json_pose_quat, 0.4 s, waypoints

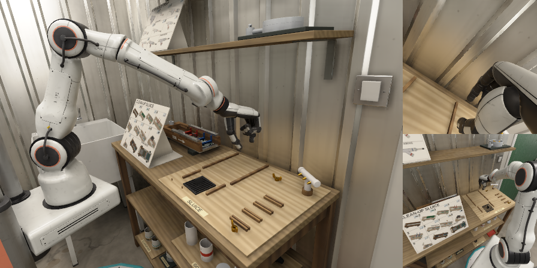R 563 -447 145, 14 -16 -98, 90 -39 20, 23, tips 21 35 177, 22 98 178, 9 61 106, -14 57 94, -31 56 85. Base. Camera -213 -814 483, 75 57 -33, 58 -81 -7
{"arm": {"position": [0.563, -0.447, 0.145], "rotation": [0.106, 0.834, 0.541, 0.017], "gripper": 0.023, "thumb": [0.021, 0.035, 0.177], "index": [0.022, 0.098, 0.178], "middle": [0.009, 0.061, 0.106], "ring": [-0.014, 0.057, 0.094], "little": [-0.031, 0.056, 0.085]}, "base": [0.000, 0.000, 0.000]}

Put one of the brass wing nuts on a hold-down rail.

{"arm": {"position": [0.544, -0.573, 0.094], "rotation": [0.113, 0.834, 0.536, -0.068], "gripper": 0.024, "thumb": [0.022, 0.035, 0.177], "middle": [0.008, 0.061, 0.106], "little": [-0.030, 0.055, 0.084]}}
